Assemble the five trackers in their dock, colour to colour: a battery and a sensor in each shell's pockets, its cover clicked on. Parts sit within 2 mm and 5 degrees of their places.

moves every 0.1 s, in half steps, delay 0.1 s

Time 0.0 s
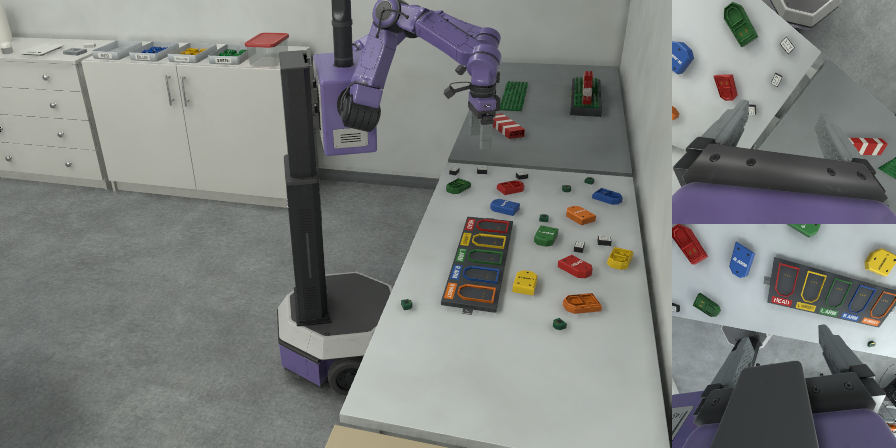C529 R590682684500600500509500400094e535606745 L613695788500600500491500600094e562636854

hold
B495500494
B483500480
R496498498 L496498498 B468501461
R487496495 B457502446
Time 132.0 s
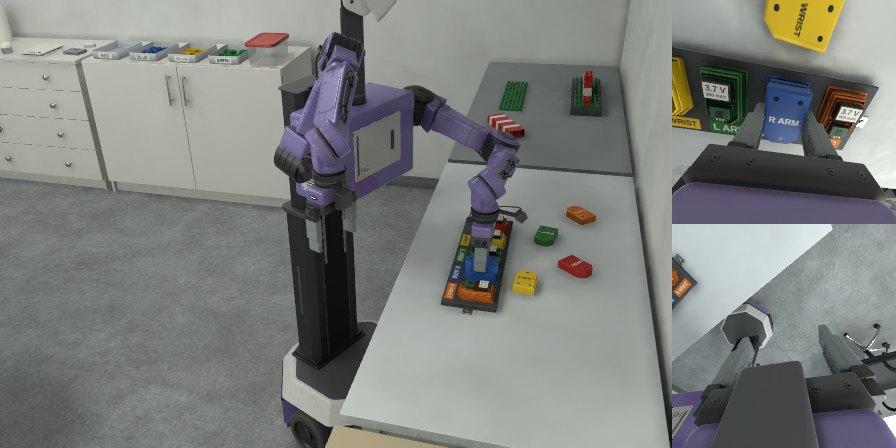C529 R489681559500600500432500427094e497606640 L581740618500600500468500405051e608694697

L500532500
L500526500
L500522500
L500508500
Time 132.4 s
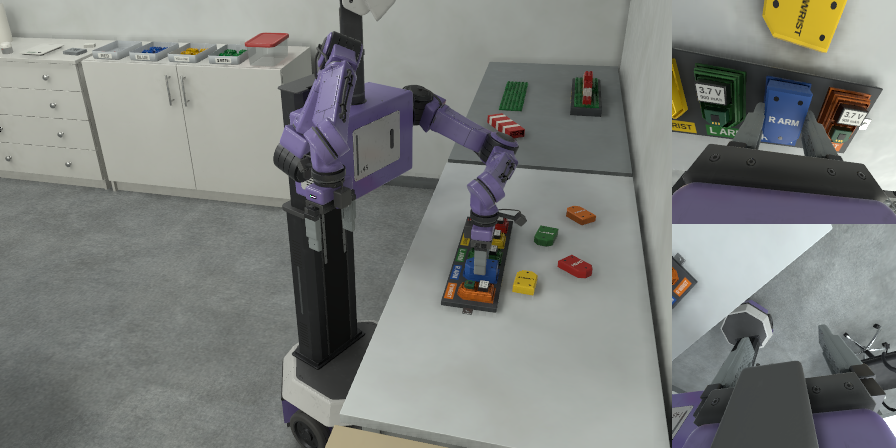C529 R488681560500600500432500427094e497606640 L581741618500600499468499405051e607695698

L500492500
L500490500
hold
hold
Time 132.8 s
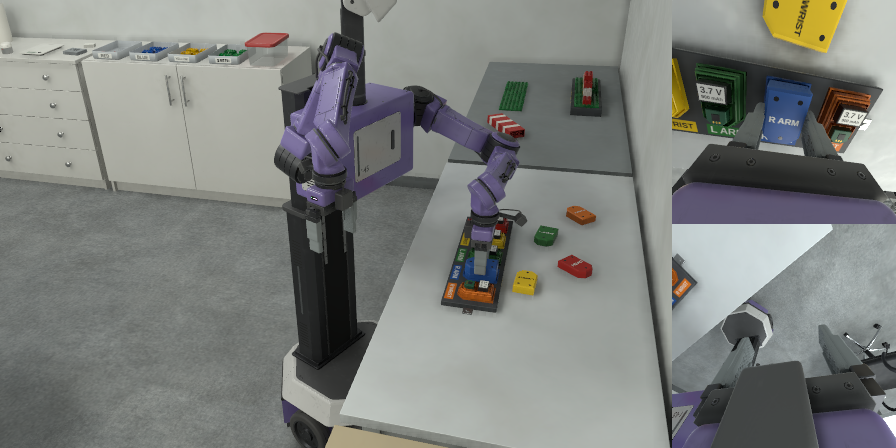C529 R489682559500600500432500427094e497606640 L581741618500600501468500405051e607695697

hold
hold
hold
L500504500
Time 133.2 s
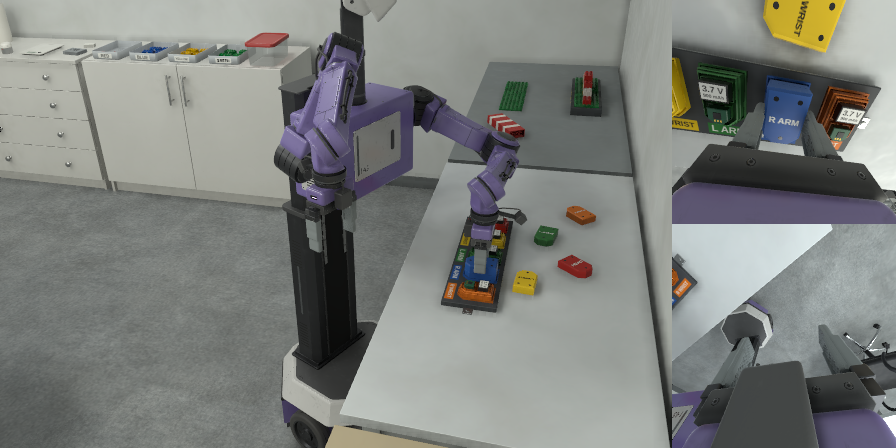C529 R489681559500600500432500427094e497606640 L581740618500600500468500405051e607694697

L500508502
L500508502500498500500
L500508500500498500510
hold
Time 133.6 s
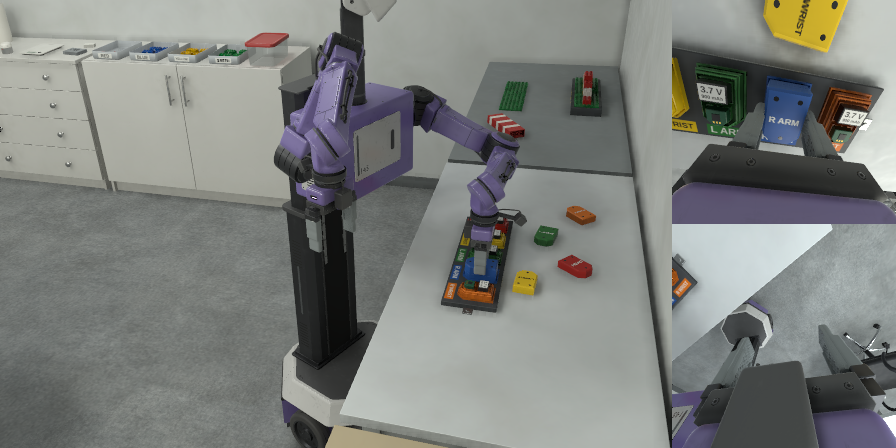C529 R489681559500600500432500427094e497606640 L581741618500600500469500405056e607695698

L500502500500500500500
hold
L500496500
L502480500
L504462500500502500500
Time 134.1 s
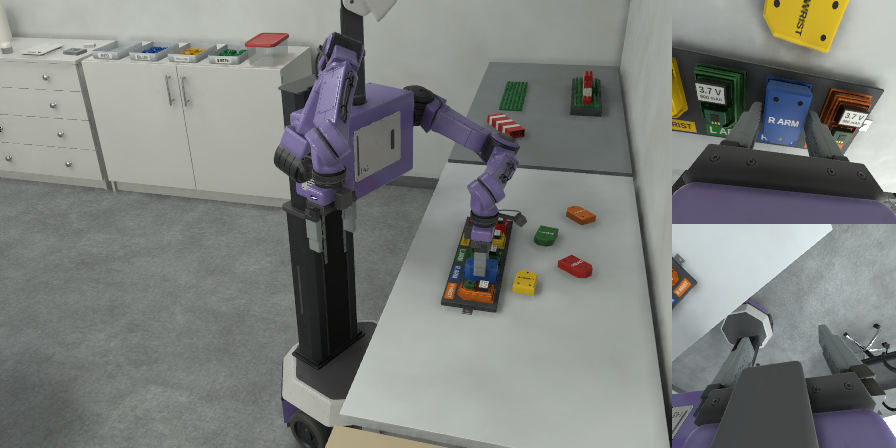C529 R489681559500600500432500427094e497606640 L581742618500600500469500405061e607695698

L522456503500508500500
L548462506500516500505
L598476510500530500500
L642488513500542500500
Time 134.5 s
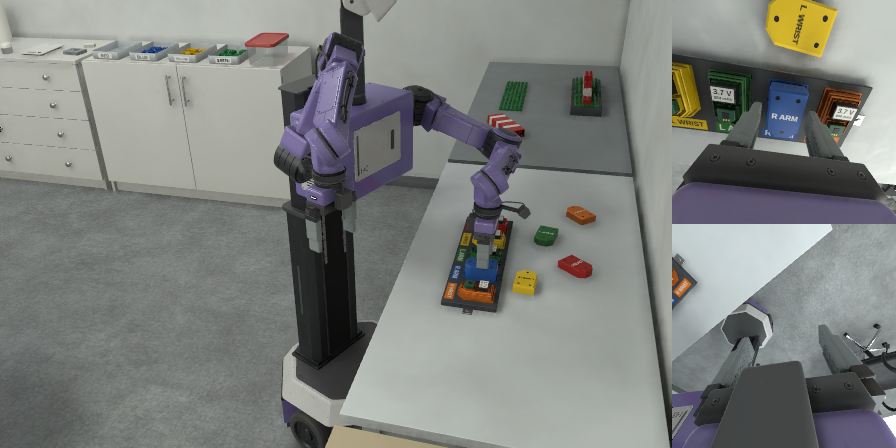C529 R489681559500600500432500427094e497606640 L584735618500600500465500406063e609691698

L677496517500554500500
L693500519500560500500e525472533
L697510519500562500500
L691522519500560500500
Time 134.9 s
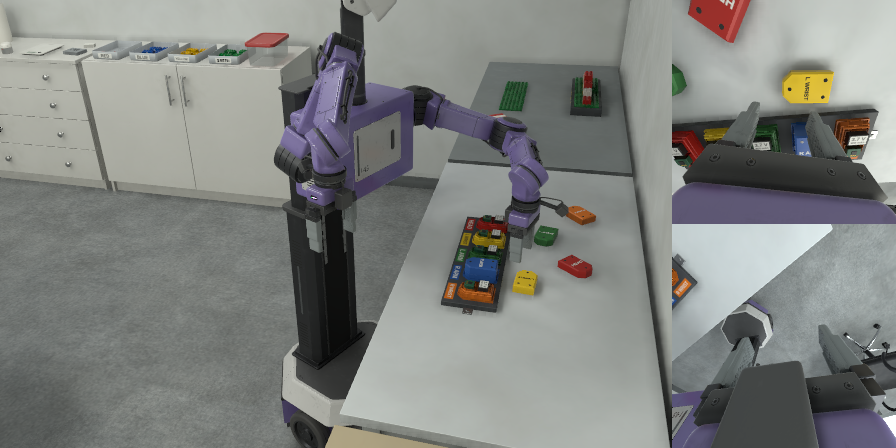C529 R489681559500600500432500427094e497606640 L611734621500600500441500420066e614685704

L665536518500552500500
L630544515498542498500
L580542509498526498500
L540534504
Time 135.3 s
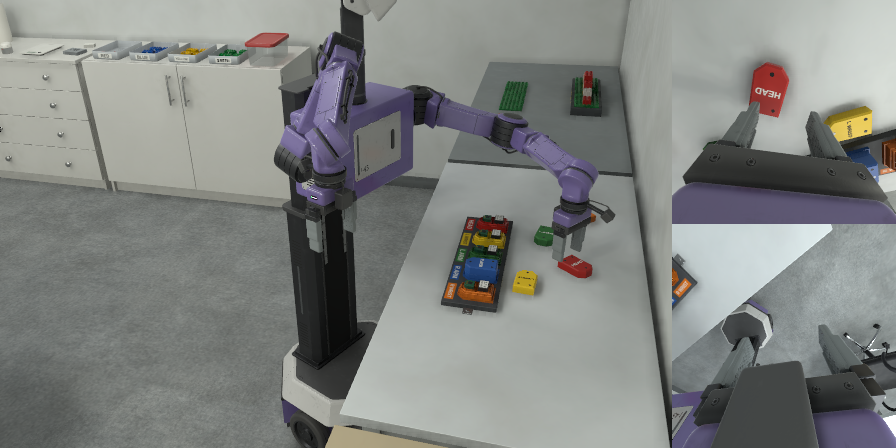C529 R489681559500600500432500427094e497606640 L640739624499600500419499442066e614683703

L514520501500506498500
hold
hold
hold
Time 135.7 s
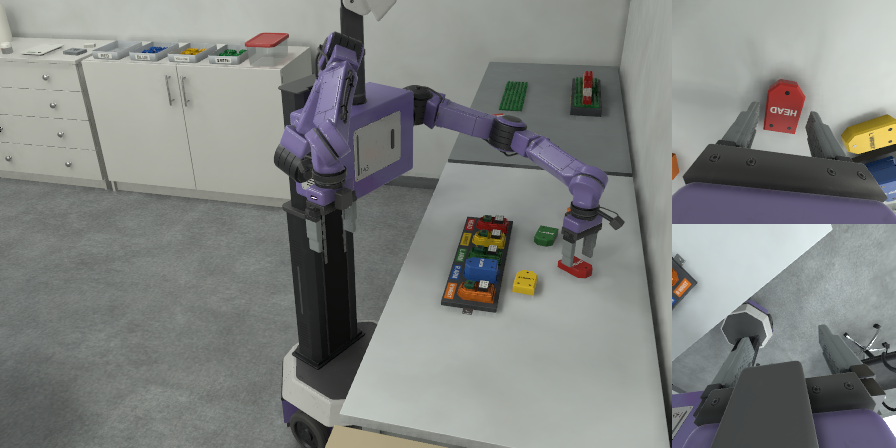C529 R489681559500600500432500427094e497606640 L645743624500600500415500447066e613684702

L498522498
L498542498
L498542498
L498526500500500500460
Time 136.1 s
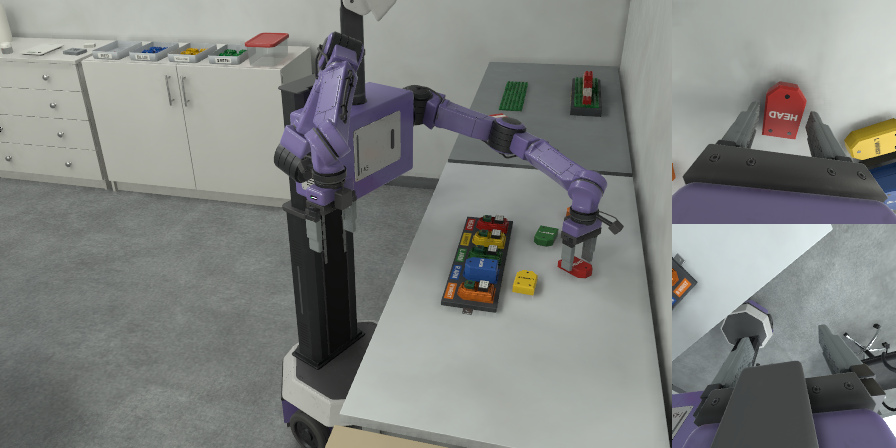C529 R489681559500600500432500427094e497606640 L645747624500600500415500447066e613685701

L498510500500500500460
L498502500500500500460
L500502500500500500490
L500498500500500500490
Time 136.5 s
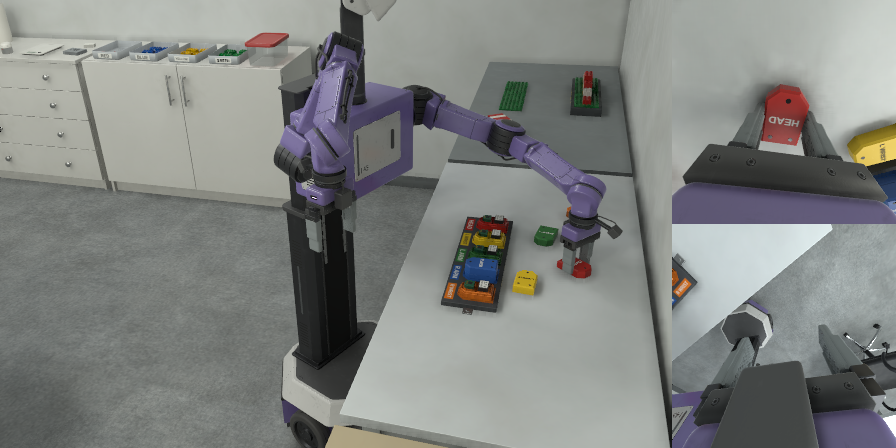C529 R489681559500600500432500427094e497606640 L645749624500600500415500447051e612686701

L500472500500500500490
L500442502500502500500
L492424512500512500500
L481424525500528500500
L464440547500556500500
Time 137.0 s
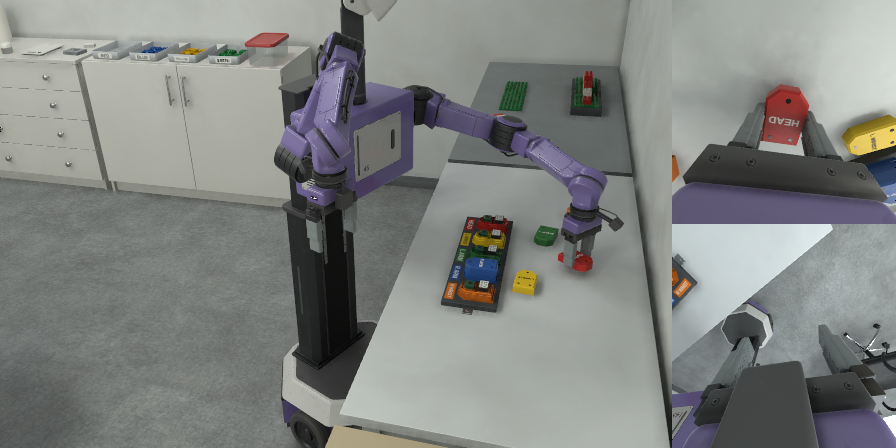C529 R489681559500600500432500427094e497606640 L644742624500600500414500449051e614683703

L449456568500582500500
L437476586502604502500e536492605
L430488595502614502500e530494609
L426498597502618502500
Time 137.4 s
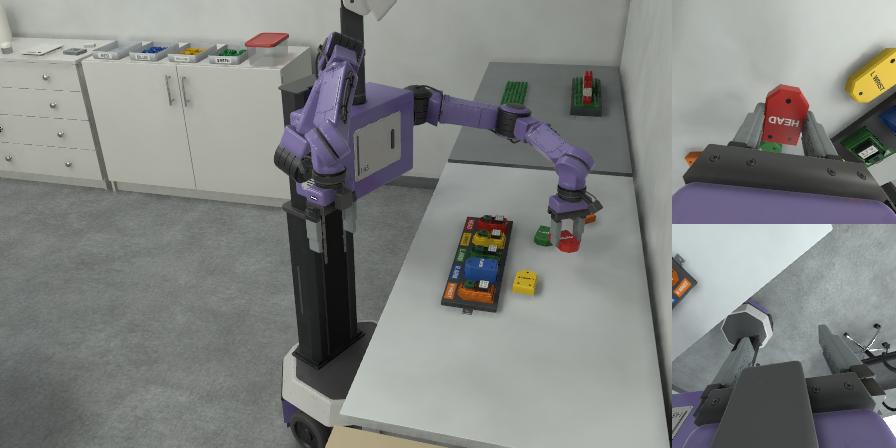C529 R489681559500600500432500427094e497606640 L637733634501600499401501487051e620679717

L424500597502620502500
L424502597502622502500
L424502599502622502500
L426502599502620502500
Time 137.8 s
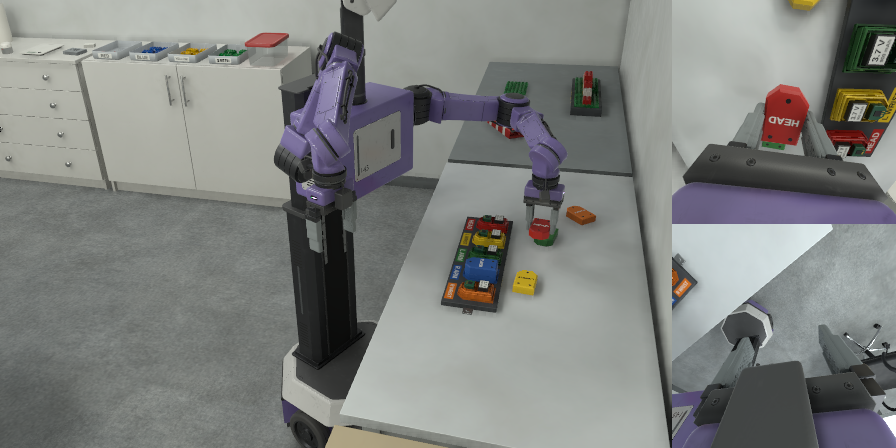C529 R489681559500600500432500427094e497606640 L625733650501600499415501553051e623677734

L424500599502620502500e493484592
L424500597502620502500e489486588
L426500595502618500500e483490585
L435502586502608500500
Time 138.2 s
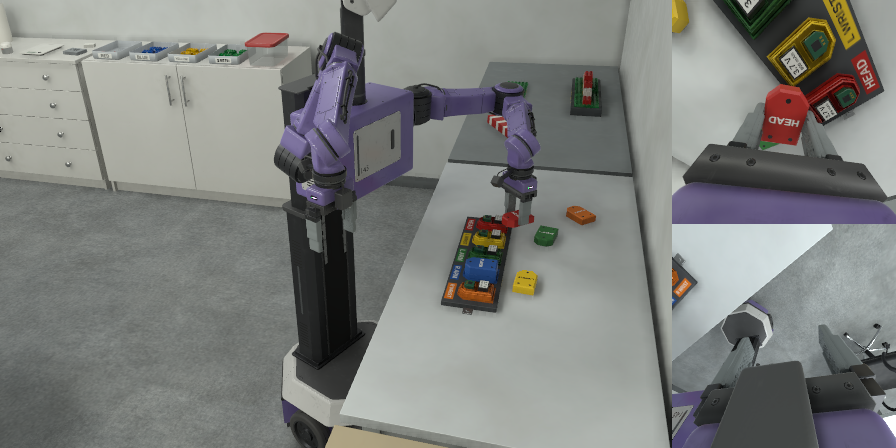C529 R489681559500600500432500427094e497606640 L613733667500600499469501595051e623674750

L445504574502592500500
L462510551502564502500
L477514529502536502500
L490516512
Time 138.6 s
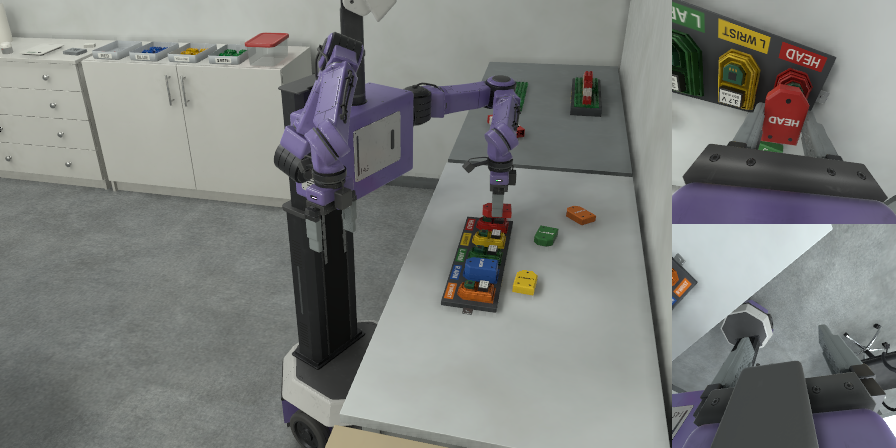C529 R489681559500600500432500427094e497606640 L603734679500600500524500597051e620673762

L496514504500506500500
L500510500
hold
hold
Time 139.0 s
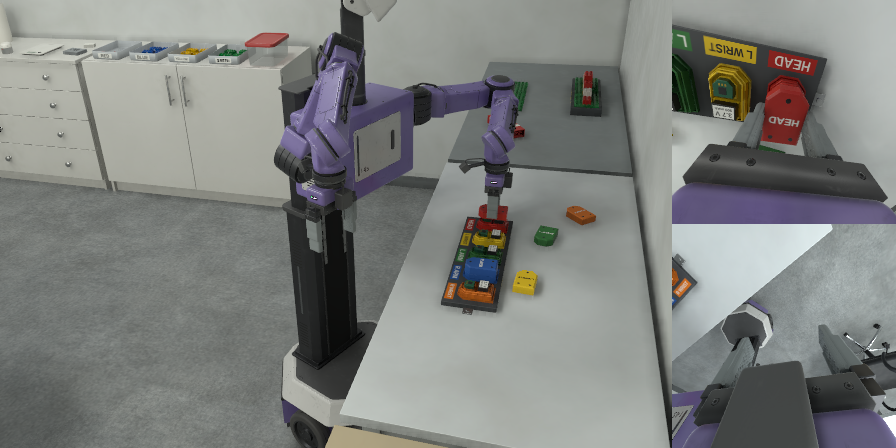C529 R489681559500600500432500427094e497606640 L602736681500600500531500595051e619673763

hold
L500510500
L502522500
L502532500
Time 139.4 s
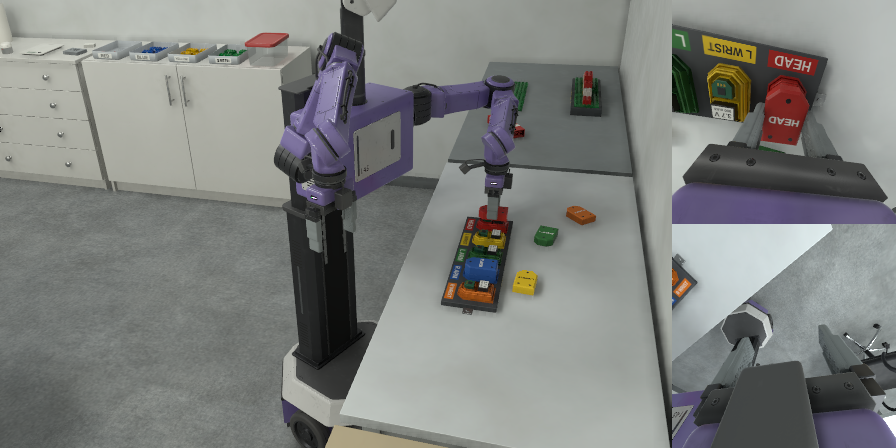C529 R489681559500600500432500427094e497606640 L602737681500600500531500595051e619673763

L500534500
L500532500
L500530500
L500526500
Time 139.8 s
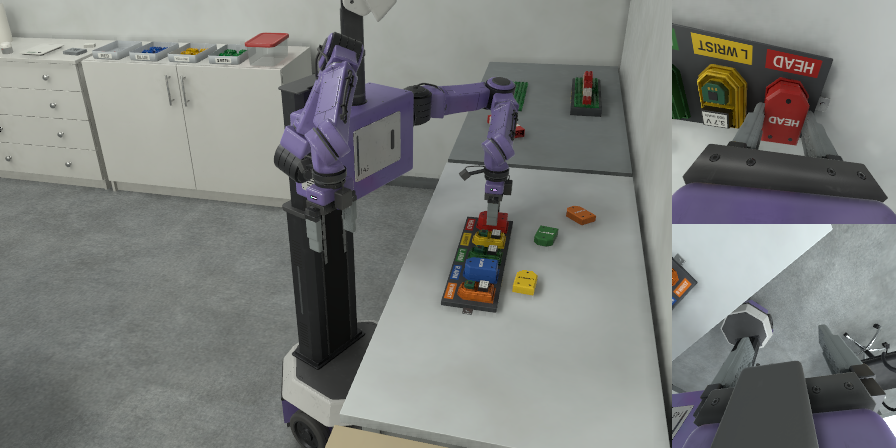C529 R489681559500600500432500427094e497606640 L602741681500600500531500595051e619675762

L500522500
L500508500
L500492500
L500490500
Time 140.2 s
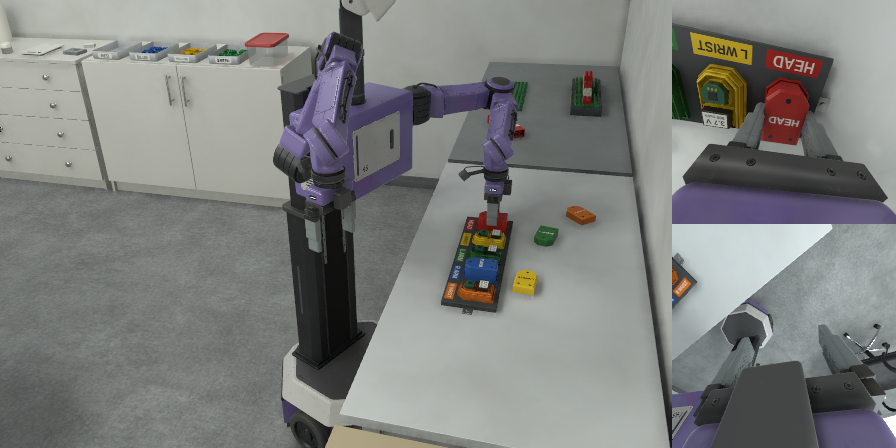C529 R488682559500600500432500427094e497606640 L602741681501600500531500595051e619675762

L500490500
hold
hold
hold
